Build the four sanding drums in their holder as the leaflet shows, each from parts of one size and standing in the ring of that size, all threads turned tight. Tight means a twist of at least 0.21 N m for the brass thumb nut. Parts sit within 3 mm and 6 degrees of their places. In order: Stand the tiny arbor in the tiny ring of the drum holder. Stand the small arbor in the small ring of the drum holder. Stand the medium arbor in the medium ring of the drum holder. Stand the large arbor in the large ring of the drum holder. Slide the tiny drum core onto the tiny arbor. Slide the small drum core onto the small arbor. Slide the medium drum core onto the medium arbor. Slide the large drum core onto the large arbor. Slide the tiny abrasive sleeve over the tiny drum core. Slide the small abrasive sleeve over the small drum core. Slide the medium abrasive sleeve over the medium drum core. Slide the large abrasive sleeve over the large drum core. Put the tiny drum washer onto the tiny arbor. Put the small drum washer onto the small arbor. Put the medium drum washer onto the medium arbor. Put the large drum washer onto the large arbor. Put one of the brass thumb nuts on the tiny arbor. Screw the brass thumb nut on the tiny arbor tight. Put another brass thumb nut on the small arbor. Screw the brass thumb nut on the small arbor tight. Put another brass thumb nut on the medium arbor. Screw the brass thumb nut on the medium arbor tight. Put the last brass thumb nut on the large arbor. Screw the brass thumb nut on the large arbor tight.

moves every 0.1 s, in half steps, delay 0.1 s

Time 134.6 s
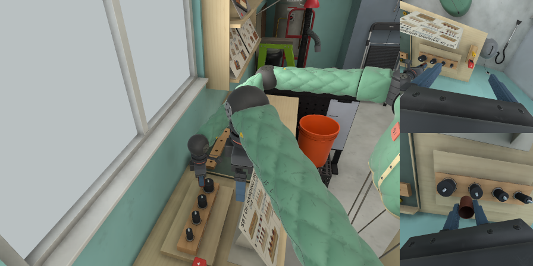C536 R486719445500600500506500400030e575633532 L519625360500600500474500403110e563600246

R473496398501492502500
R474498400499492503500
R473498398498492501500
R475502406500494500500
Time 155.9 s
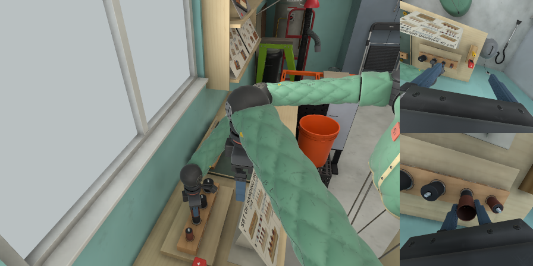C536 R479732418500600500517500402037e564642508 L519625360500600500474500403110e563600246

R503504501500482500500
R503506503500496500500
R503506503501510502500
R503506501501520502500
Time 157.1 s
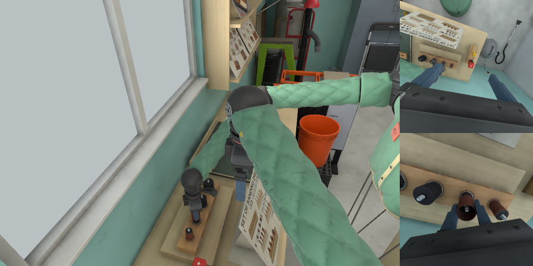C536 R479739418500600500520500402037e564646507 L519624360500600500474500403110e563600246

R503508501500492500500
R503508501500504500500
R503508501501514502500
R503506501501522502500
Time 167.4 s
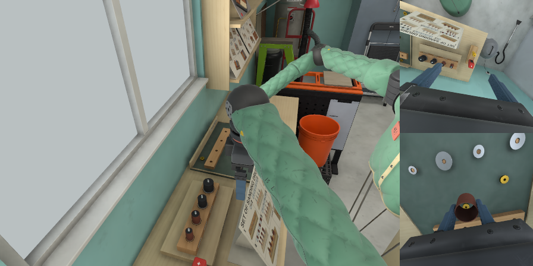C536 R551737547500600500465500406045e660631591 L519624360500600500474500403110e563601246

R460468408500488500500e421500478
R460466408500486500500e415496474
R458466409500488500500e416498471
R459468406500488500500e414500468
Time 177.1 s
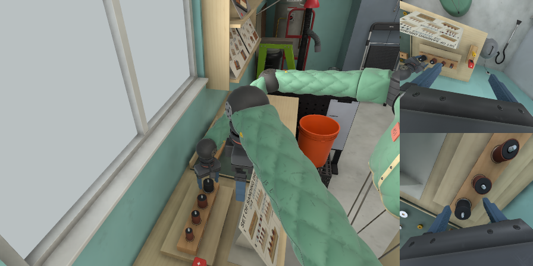C536 R496727453499600500411499454076e583640542 L519625360500600500474500403110e563600246

R564496583500488500500
R564498583501488497500e555490557
R567500584501488497500
R566502582500486500500
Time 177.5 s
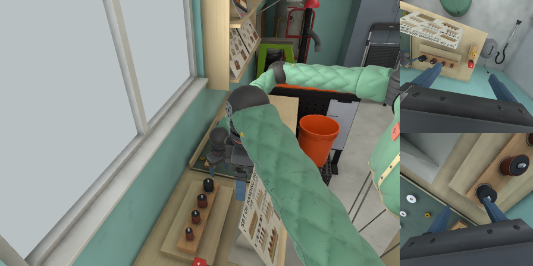C536 R509727470499600500416499446076e598637558 L519624360500600500474500403110e563601246

R572504584500486500500
R573504584500488500500
R574506581500488500500
R575510577499486498500e570496541
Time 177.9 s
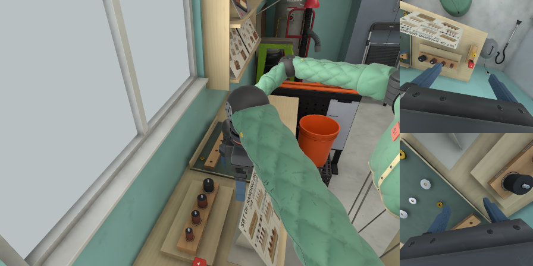C536 R526728490499600500422500437076e616635572 L519624360500600500474500403110e563601246

R577512576499486498500e571492539
R575512572500488500500
R577514571502488499500
R578516569500486500500
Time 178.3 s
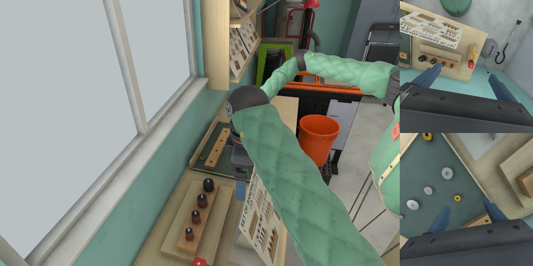C536 R542731507499600500429500430076e635633583 L519625360500600500474500403110e563601246

R578516569500486500500
R579516571500488500500
R580516570499488498500e579490520
R580518568499488498500
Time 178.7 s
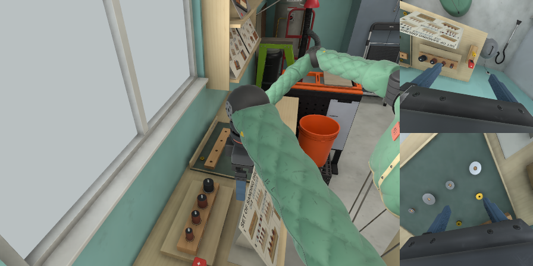C536 R559735523499600500437499423076e656633590 L519624360500600500474500403110e563601246

R580516570502486499500
R579516566502486499500
R578516569500488500500
R580516570500488500500
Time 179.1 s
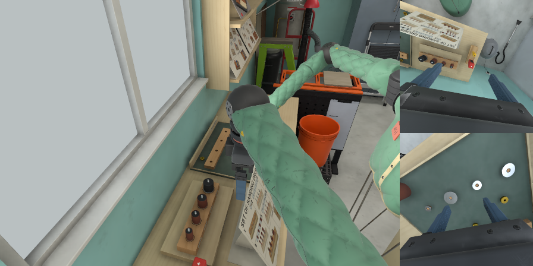C536 R576739538500600500445500417076e677630594 L519624360500600500474500403110e563601246

R579516566500488500500
R579516566500486500500
R577516567500486500500
R580516568502488499500
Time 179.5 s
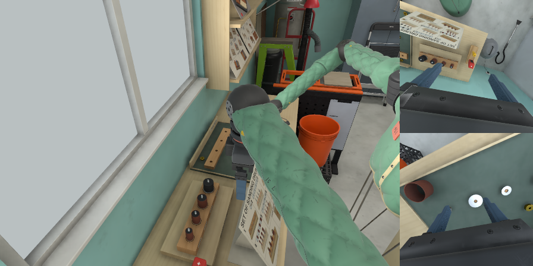C536 R591743551500600500452499412076e698628594 L519624360500600500474500403110e563601246

R573514562502488499500
R569512559500488500500
R559510551500488500500
R547508538502490499500
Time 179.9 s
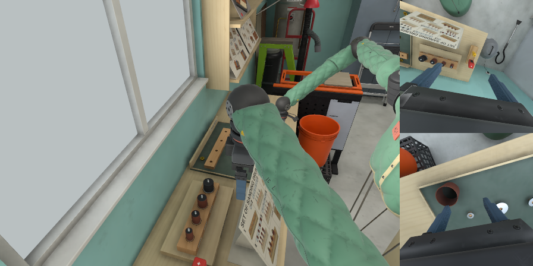C536 R610747568500600500462499407076e715625592 L519624360500600500474500403110e563601246

R533504525502492499500
R522502516500494500500
R511498506
R504498500
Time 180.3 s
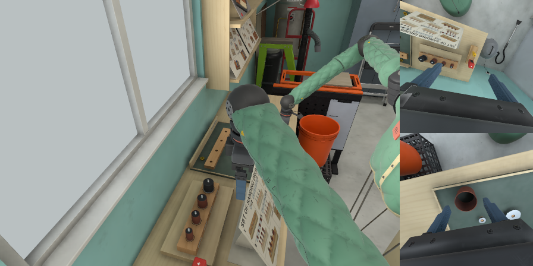C536 R617749575500600500469500405076e721623590 L519624360500600500474500403110e563601246

hold
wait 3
R501496497
R500494496
hold
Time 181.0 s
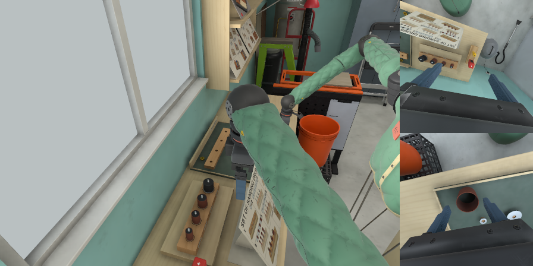C536 R618749575500600500469500405076e722623590 L519624360500600500474500403110e563601246

hold
R501498497
hold
R501502497
R500514496
R500528496
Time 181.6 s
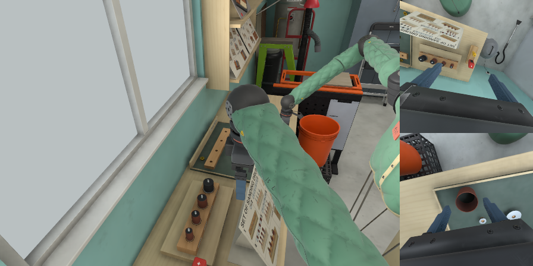C536 R618749575500600500469500405076e721623590 L519624360500600500474500403110e563601246

R500536496
R501536497
R501526497
R503516497
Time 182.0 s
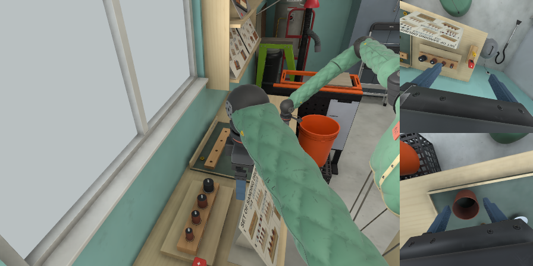C536 R617757574500600500469500405076e717625591 L519624360500600500474500403110e563601246

hold
hold
R501496497502500499475
R499496498
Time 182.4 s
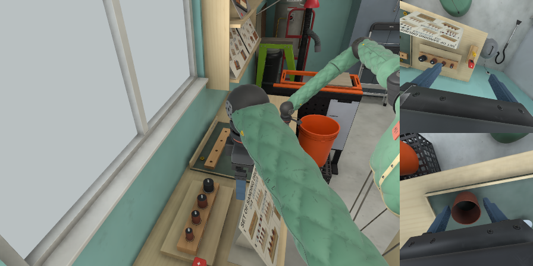C536 R618760574500600500469500405076e715626592 L519624360500600500474500403110e563601246

R499496498500500500500
hold
hold
R502496499500500500495
